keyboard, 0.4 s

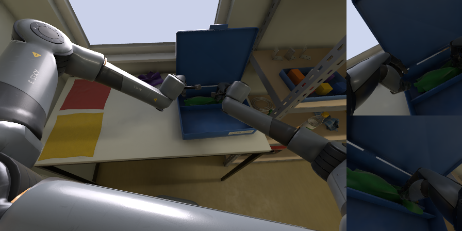R 241 615 530, -6 99 10, 11 -9 99, 0, tips 15 40 125, 24 49 124, 6 52 126, -13 47 121. L 54 547 514, 24 96 15, 7 14 -99, 24, tips 17 -27 124, 25 -67 125, 6 -67 124, -14 -67 121. Base. Head 10 56. Camera 1479, 0 83 56, 100 0 0

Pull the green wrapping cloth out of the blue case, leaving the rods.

R> r13 w3 i1 q1 L> a7 r2 s4 e2 x1
